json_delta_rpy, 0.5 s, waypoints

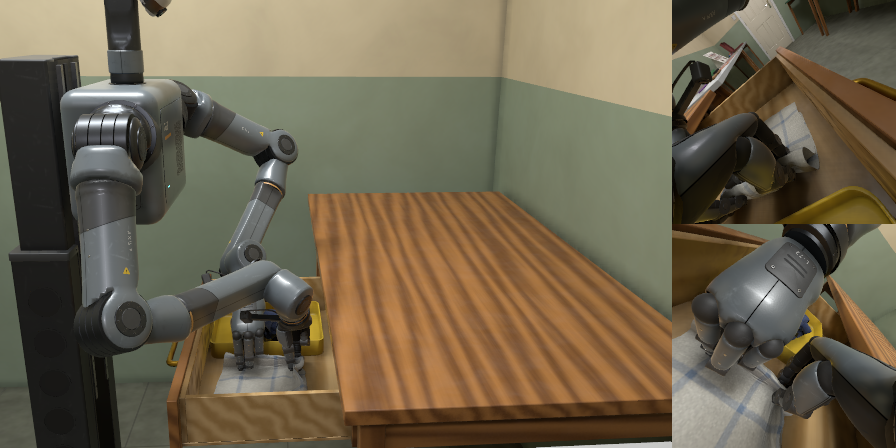R 357 -40 695, 6 1 -100, 4 100 1, 0, tips 17 34 123, 24 52 125, 6 48 125, -14 43 57. L 257 -47 696, 1 -2 -100, -11 99 -2, 0, tips 16 -34 124, 24 -50 125, 6 -48 125, -14 -43 57. Base. Camera 382 -1313 1376, 5 96 -29, 100 -5 1

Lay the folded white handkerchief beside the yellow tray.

{"right": {"position": {"x": 0.1, "y": 0.0, "z": -0.7}, "grip": 0.35, "thumb": {"thumb_x": -0.9, "thumb_y": -13.2, "thumb_z": -0.1}, "index": {"index_x": 2.1, "index_y": 19.3, "index_z": -0.5}, "middle": {"middle_x": 0.0, "middle_y": 23.5, "middle_z": -0.4}, "ring": {"ring_x": 0.3, "ring_y": -1.8, "ring_z": 9.7}}, "left": {"position": {"x": 0.1, "y": 0.1, "z": 0.0}, "grip": 0.36, "thumb": {"thumb_x": 0.3, "thumb_y": 12.7, "thumb_z": -0.1}, "index": {"index_x": 1.7, "index_y": -21.4, "index_z": -0.4}, "middle": {"middle_x": 0.0, "middle_y": -23.2, "middle_z": -0.9}, "ring": {"ring_x": 0.3, "ring_y": 1.8, "ring_z": 9.8}}}
